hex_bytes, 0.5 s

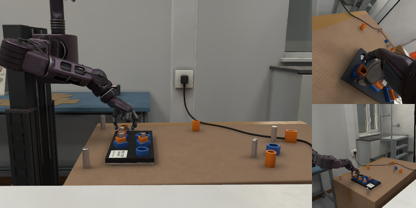R -114 274 996, 1 100 0, 100 -1 1, 47, tips 12 9 105, 20 69 105, 5 69 105, -8 35 50, -18 34 45. Base. Camera 321, 0 19 98, 100 -1 0

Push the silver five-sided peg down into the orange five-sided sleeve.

7E980D6D77F382C85E6B47FF81A8018017E78088007DD8028017E781F8097EB82F800800800
